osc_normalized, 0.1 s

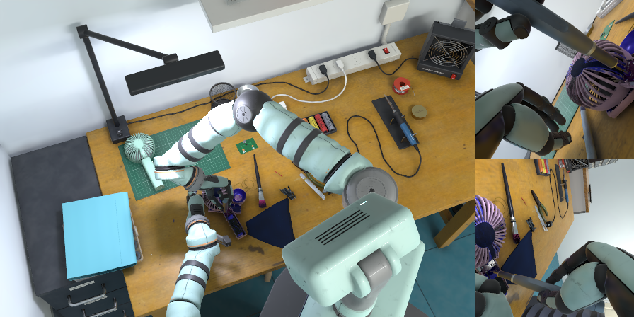R 379 -230 132, -46 32 -83, -66 -75 8, 3, tips 13 28 104, 13 49 105, 5 38 54. L 478 -217 54, 42 -23 -88, -43 81 -41, 9, tips 12 -29 104, 17 -50 105, 4 -50 105. Camera 103 288 1460, 20 -44 -88, -91 -42 0

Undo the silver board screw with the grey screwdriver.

[0.003, -0.001, 0.002, 0.001, 0.001, -0.027, 1.00, 0.000, 0.000, 0.000, 0.000, 0.000, 0.000, 0.000, 0.000, 0.000, 0.000, 0.000, 0.000, 0.000, 0.000, 0.000, 0.79, 0.000, 0.000, 0.000, 0.000, 0.000, 0.000, 0.000, 0.000, 0.000]
